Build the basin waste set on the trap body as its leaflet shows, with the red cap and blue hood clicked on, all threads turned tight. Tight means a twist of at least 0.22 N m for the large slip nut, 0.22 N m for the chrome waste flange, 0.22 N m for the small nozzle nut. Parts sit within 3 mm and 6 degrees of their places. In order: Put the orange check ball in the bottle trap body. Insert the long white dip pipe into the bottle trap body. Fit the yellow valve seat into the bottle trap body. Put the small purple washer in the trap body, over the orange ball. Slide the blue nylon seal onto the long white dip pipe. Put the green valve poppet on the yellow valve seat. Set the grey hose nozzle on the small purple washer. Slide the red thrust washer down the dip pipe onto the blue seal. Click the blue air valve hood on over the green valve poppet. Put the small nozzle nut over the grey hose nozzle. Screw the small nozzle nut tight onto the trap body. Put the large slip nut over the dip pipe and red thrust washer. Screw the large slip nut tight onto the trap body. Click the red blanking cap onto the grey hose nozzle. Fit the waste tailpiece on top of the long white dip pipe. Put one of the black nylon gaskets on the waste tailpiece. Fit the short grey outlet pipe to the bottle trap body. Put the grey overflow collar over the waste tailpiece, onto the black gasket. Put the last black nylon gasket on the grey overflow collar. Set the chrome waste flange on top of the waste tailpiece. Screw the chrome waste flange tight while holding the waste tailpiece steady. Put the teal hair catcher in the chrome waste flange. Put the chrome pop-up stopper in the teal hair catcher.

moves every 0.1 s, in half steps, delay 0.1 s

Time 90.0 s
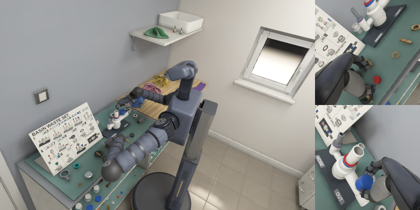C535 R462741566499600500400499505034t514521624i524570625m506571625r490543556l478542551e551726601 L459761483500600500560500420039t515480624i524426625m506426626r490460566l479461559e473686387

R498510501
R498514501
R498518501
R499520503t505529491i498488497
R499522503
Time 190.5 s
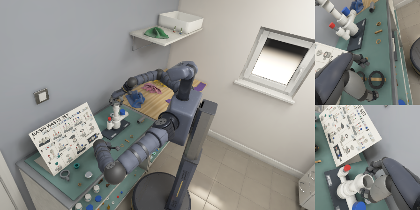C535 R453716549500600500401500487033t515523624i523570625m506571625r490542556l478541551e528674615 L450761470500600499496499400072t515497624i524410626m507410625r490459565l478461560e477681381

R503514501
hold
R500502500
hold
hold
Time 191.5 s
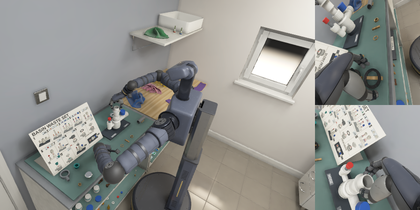C535 R453722549500600500401500487034t515522624i524570626m506571625r490543556l478542551e529677615 L450770470500600499496499400070t515496624i524411625m507411625r490459565l478461560e476684383

Rt500500499i500501500m500501500 L500516500t500496500i500503500m500503500l501500500
R501500502500502500500t500498500i500502500m500502500 Lt500489500i500510500m500511500
R501496502500504500500t500497500i500503500m500503500 L500502500500498500500t500489500i500512500m500512500
R502478499t500496500i500504500m500504500 Lt500495500i500507500m500507500
R503456501t500494500i500506500m500506500r500499502l501499504 L500500500498502501500t500497500i500498500m500499500l500500499
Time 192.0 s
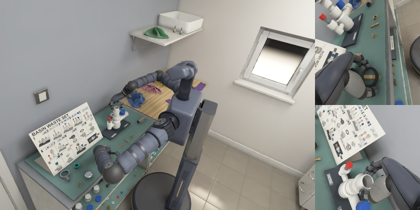C535 R453721550500600500400500490041t515519624i524574626m506575626r490543555l478541551e528676615 L450772470501600500496500400053t515488624i524420626m507419625r490459565l479461560e475685384

R507446510500502500500r500498506l501499503 Lt501495500m500500499r500500497l500500498
R513450523500506500500t500498500m500502499r500498505l501499506 Lt501492500i499501500m500502500l500500497
R529474544500510500500r500498504 Lt500494500i499503500m500503500r500500497
R547500564500514500500m500499500r500499505e564496534 Lm500504500r500500497l501500497
R565532576500522500500l500500502e584506539
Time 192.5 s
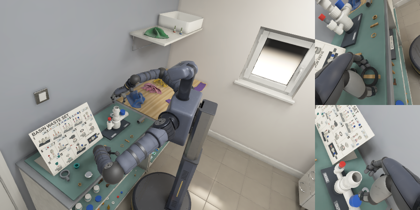C535 R459712559500600500400500497049t515515624i524578626m506579625r490540562l478540557e537672620 L450772470500600499495499400053t515486625i523419626m507418625r490459562l479461556e475685384

R577554577500528500500 Lr500499498l500499498
R584568569500532500500r500500502 Lt500494499r500499498
R586578562499534498500l501500501
R587582555499534498500
R588584548502534499500l500499501
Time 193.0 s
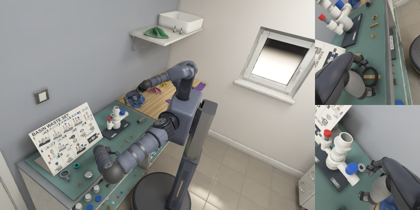C535 R481731577500600499404500527048t515515624i524578626m506578625r490540566l479540559e563678628 L450772470500600499495499400053t515486624i523419626m506419625r490459559l479460554e475685384

R587588542502532499500
R585588536500530500500
R574582528500524500500
R559572519502516499500
R535560510502510499500l501500500e514508498
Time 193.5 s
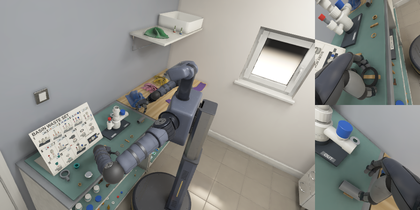C535 R502753586499600500413499550048t515515624i524578626m506578625r490540566l478539560e581683628 L450772470500600499495499400053t515486624i523419626m506418625r490459559l479460554e475685384

R518548505499506498500 L500500500
R505528502
hold
hold
R500498500
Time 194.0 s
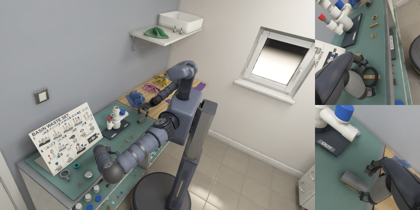C535 R505760587500600500415500552048t515515624i524578626m506578625r490540566l479539560e581684627 L450772470500600499495499400053t515486624i523419626m506419625r490459559l479460554e475685384

hold
hold
L500492500
L500482500t499494499i501502499l500499499
L501470502
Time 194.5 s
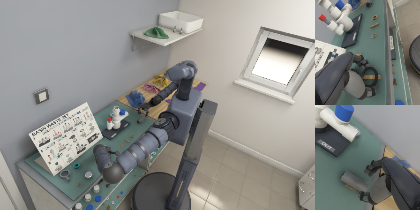C535 R505760587500600500415500552048t515515624i524578626m506578625r490540566l479539560e582684627 L450770470500600499495499400053t515486624i524419626m506418625r490459559l478460554e476684384

L500458504500498500500
L499444518500496500500
L498430534500494500500
L498418554500492500500e480480514
L499412571499490498500e467482528
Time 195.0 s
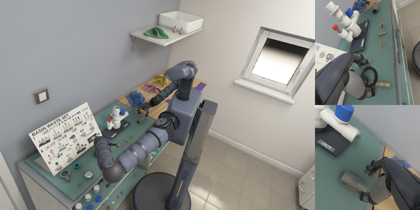C535 R505760587500600500415500552048t515515624i524578626m506578625r490540566l479539560e582684627 L450754477500600499500499400052t514486624i525419625m507418626r490458559l478459553e474680384

L499410584499490498500e457488541
L500412590500488500500e451488556
L501418594500486500500t501495500e447484566
L503422598500484500500
L503426602500484500500
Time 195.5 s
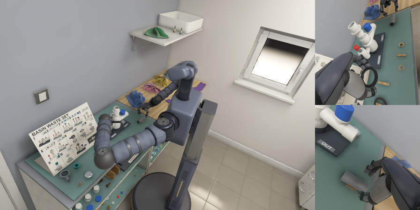C535 R505760587500600500415500552048t515515624i524578626m506578625r490540566l479539560e582684627 L450731502501600499512499401053t514486624i525419625m507418626r490458559l478459553e461676400

L504430606500486500500
L506436609500486500500
L507442611500486500500
L507452611500488500500e472472612
L508462609501490502500e482472609
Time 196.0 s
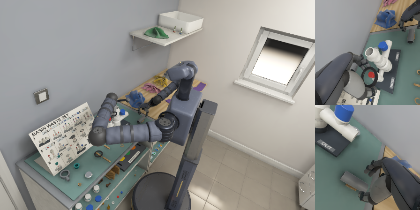C535 R505760587500600500415500552048t515515624i524578626m506578625r490540566l479539560e581685627 L451714532501600498525498403053t515486624i525419625m507418626r490458559l478459553e449670429

L508482595501492502500e491484596
L508500575502494499500
L505520544502496499500
L502532519
L501522506
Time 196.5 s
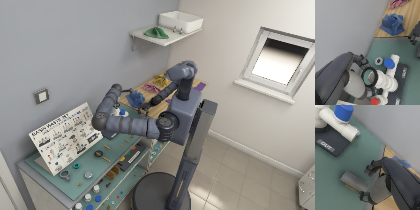C535 R505760587500600500415500552048t515515624i524578626m506578625r490540566l479539560e582684627 L452715549501600499529498404053t515486624i525419625m507418626r490458559l478459553e448670447

L500508500
L500500500501500502500t502494500i499502501m499504499
hold
hold
L502506499
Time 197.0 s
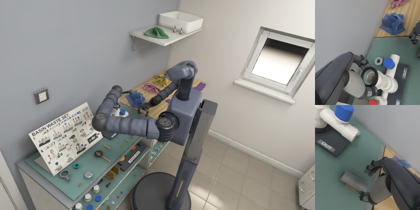C535 R505760587500600500415500552048t515515624i524578626m506578625r490540566l479539560e582684627 L452716550501600499529499404052t516486624i524419626m506419625r490458559l478459553e448671447

L504512498
L504514498t499494499
L502512499
L502512499
L500512500
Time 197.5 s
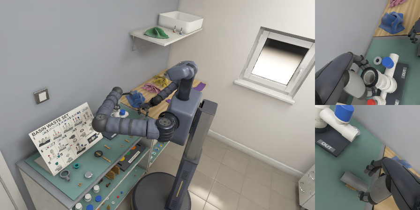C535 R505760587500600500415500552048t515515624i524578626m506578625r490540566l479539560e582684627 L453720549501600499529499404052t515486624i524419626m506419625r490458559l478459553e448672447

L500508500
hold
hold
R500522500 L502514499
R497542499501498502500t500501500i500499500 L500528500
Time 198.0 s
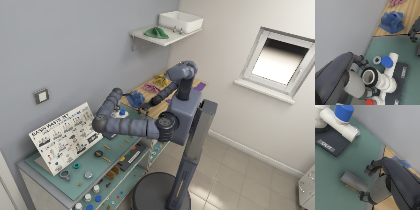C535 R505761587500600500415500552048t515515624i524578626m506578625r490540566l479539560e581685627 L453722549501600499529499404052t515486624i524419626m506419625r490458559l478459553e448674447

R497546499m500499500 L499526498t499494500m501503499
R500538500t500503500i500497500m500498500 L499516498t499496500
R502528499t501505500r500501499l500500499 L500506500t500499500i500501500m500501500
R500516500t500503500i500496500m500497500r500501500l500501500 L500500500500502500500t501501500i500499500m499499500
R500508500500498500500t500510500i500489500m500489500l500501500 L500500500t501502500i500497500m499498500
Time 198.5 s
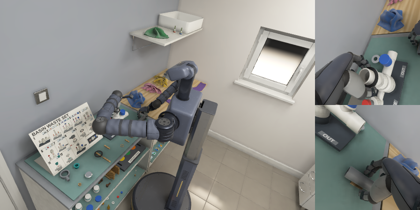C535 R504771587499600500414500551041t515519624i524575626m506576625r490540566l479539559e579689626 L453726549501600499529499404054t515487624i524419626m506418625r490458559l478459553e448676447

Rt500511500i500487500m500488500l500500501 L500498500500502500500t500503500i500496500m500496500
Rt500511500i500493500m500489500 L500480500t500504500i500495500m500496500
R500498500500502500500t500499500i499497499m500499500l500499500 L499458498t500504500i500497500m500496500r500500502l500500502e498474501
Rt500504498i499496498m500498498r500500499l500500498 L498444496500498500500t500506500i500495499m500495500r500500503l500500503e498466495
Rt501506498i499495498r500500497 L495442489500494500500t500505500r500500504e498462490
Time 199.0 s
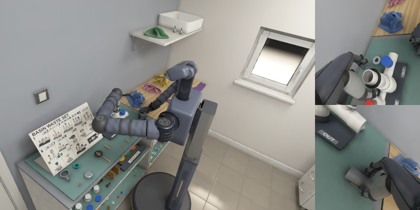C535 R504771587500600500414500551029t515523625i524567626m506567626r490541566l479539560e579690626 L453718549501600499529499404065t515493624i524413626m506412625r490459561l478459555e448671446

Rt501508498m500497499l501500497 L483452468500488500500i500497500m501498500l501502503e498472468
Rt501508499i500496500r500500497l501500497 L469466442500482500500l501502503e500484447
Rt501507499r500500497 L457486416500474500500r500500502e503494426
Ri499495499r500500497l500501498 L448504401500466500500l500500502e509500408
L445516395500460500500e514506406
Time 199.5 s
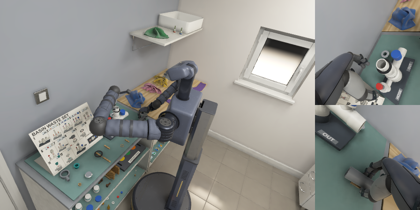C535 R504771587500600500414500551028t515524624i524567626m506567626r490540561l479539555e579690626 L444711532501600500548499412071t515496624i524410626m507410625r490459564l479461559e449667430

L445524393499456498500r500501501e519506412
Rr500501498l500501499 L445530395497454499500
L445532398498452501500
L447534399498450501500r500500501
L447538399498450501500
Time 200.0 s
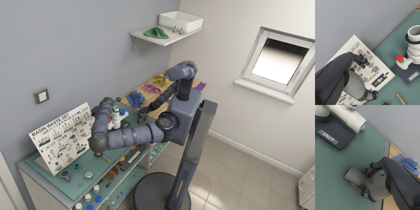C535 R504771587500600500414500551028t515524624i524566626m506567625r490541559l479541554e579690626 L430718506501600500578499437071t515496624i524410626m507410625r490460565l479461560e454670411

L448540401498450501500
L449542402498448501500e528508450
L449544402500448500500e526504460
L449544402498450501500
L449548402498452501500
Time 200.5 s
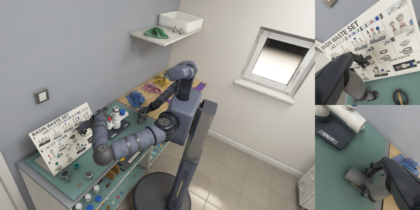C535 R504771587500600500414500551028t515524624i524566626m506567625r490541559l479541554e579690626 L415731476501600500599499486071t515496624i524410626m507410625r490459566l479461560e464674395

L449550402499452503500
L449552402498452501500
L450554404500456500500
L450556406500460500500e510508489
L453558412498464501500e505508496
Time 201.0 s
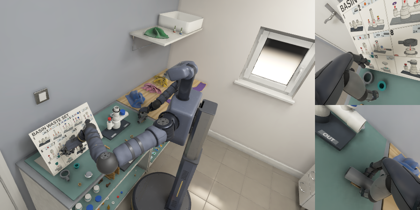C535 R504771587500600500414500551028t515524624i524566626m506567625r490541559l479541554e579690626 L401746449501600500596499528071t515496624i524410626m507410625r490459566l479461560e468678390

L461556423499470503500
L471554441499478503500
L482548464498486501500
L491542484500492500500
L498526496
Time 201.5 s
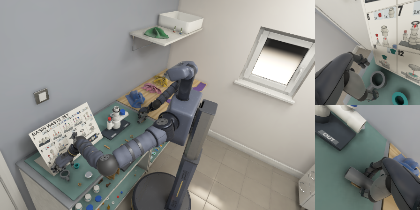C535 R504771587500600500414500551028t515524624i524566626m506567625r490541559l479541554e579690626 L394760435501600500589499546071t515496624i524410626m507410625r490459566l479461560e468682391

hold
hold
hold
R500490500t501509498i500495499m499496499
R500478500t501515497i499493499m499494498l500500499
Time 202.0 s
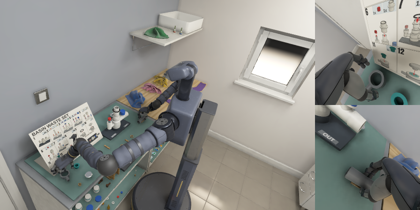C535 R504770587500600500414500551027t515524624i524566626m506567625r490541559l479541554e579689626 L394761435500600500589500546071t515496624i524410626m507410625r490459566l479461560e468683391

R500470500t501519495i499490498m500492497r499501499
R497464503m500492497r499501498l500501498
R486458513i499489497m500491497e500474504
R470456525t502518495r500501498
R449460537l500500499
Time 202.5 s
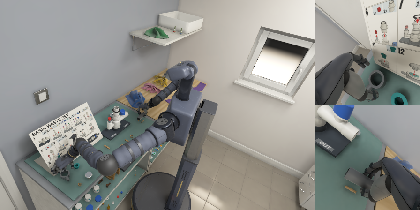C535 R501760590499600500414499551026t514525624i525566626m506566625r490542557l478542552e580684628 L394760435500600500589500546071t515496624i524410626m507410625r490459566l479461560e468682391

R430466543500502500500
R418474533
R420484517500502500500
R439492497
R460498481
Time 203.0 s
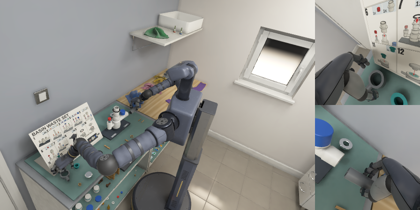C535 R482754596500600500415500552026t514525624i525566626m506566625r490543556l478542551e568685627 L394761435500600500589500546071t515496624i524410626m507410625r490459566l479461560e468682391

R482500484
hold
hold
hold
Rt503518496
